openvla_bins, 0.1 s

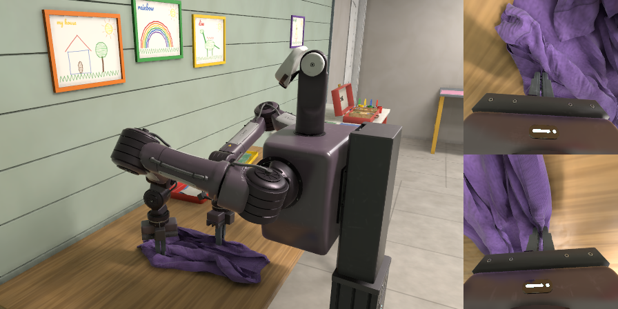R -40 300 1307, -4 97 26, 51 -20 84, 7. L -231 327 1226, 0 95 30, 97 -7 23, 3. Base. Camera 1486, 0 -95 -31

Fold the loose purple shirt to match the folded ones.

127 128 127 128 128 128 8 128 128 128 128 128 128 12 128 128 128
